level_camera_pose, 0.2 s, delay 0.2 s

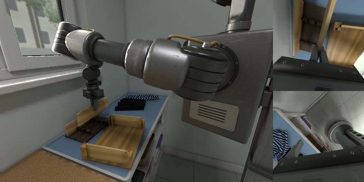R 395 245 1003, 0 100 0, 70 0 -71, 110. L -251 308 671, -4 100 2, 93 5 -37, 8. Base. Camera 456, -1 29 96, 100 2 0
R599561501500600500570500429110 L437577418496600502593505463008 B500500500

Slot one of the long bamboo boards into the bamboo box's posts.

L461577405498600501595502468000
